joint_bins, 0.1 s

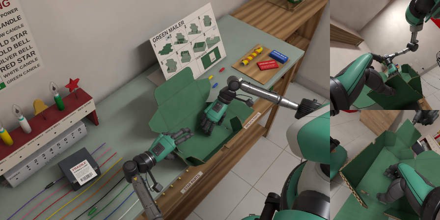R joints 25 45 -12 101 80 -84 -56, 468 -248 17, 1 0 -100, 25 97 0, 62, tips 15 9 124, 21 85 125, 4 86 125, -13 86 122, -28 87 109. L joints 77 30 -77 64 -16 76 81, 507 -11 158, -24 -76 -60, 22 56 -80, 96, tips 16 8 123, 24 -106 124, 6 -106 125, -10 -40 67, -21 -39 60. Torso joints 220. Base. Camera 221 587 1142, 33 -55 -76, -86 -51 0

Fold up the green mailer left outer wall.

128 128 128 128 128 128 128 160 128 128 128 128 128 128 128 128 128 128 128 128 128 128 128 129 125 128 130 128 123 130 255 128 128 128 128 128 128 128 128 128 128 128 128 128 128 128 128 128 128 128
